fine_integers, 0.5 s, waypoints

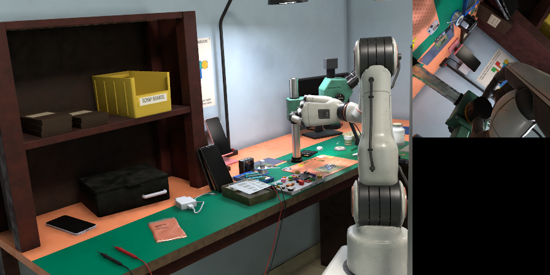R 449 -580 207, 59 -81 0, 80 59 -3, 26, tips 23 36 156, 22 102 161, 9 64 89, -14 60 80, -31 59 73. Camera -201 1183 560, 52 -83 -22, -86 -51 -8
44867,-58044,20651,7092,14619,-7542,2563,2315,3574,15572,2245,10169,16133,906,6366,8912,-1441,6016,7975,-3089,5929,7259

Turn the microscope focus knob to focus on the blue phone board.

44060,-61330,20544,3258,15466,-3717,1056,2432,4743,15355,2457,8629,15637,908,6306,8945,-1477,6053,7970,-3006,5898,7316
